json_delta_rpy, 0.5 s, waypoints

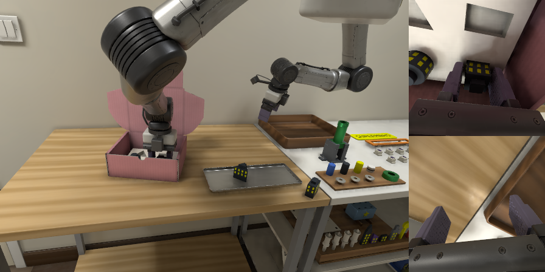R 200 -157 947, 21 -17 -96, -2 -99 17, 94. L 400 247 842, 0 0 -100, -88 -48 0, 43. Base. Camera -59 746 1239, 47 -78 -41, -84 -54 5

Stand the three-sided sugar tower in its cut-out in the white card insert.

{"right": {"position": {"x": 0.0, "y": 0.1, "z": 0.0}}, "left": {"position": {"x": -14.5, "y": -8.5, "z": 82.4}, "rotation": {"roll": -2.2, "pitch": -1.0, "yaw": 0.6}}, "base": {"forward": -0.1, "left": -0.1, "turn_left": 0.0}}
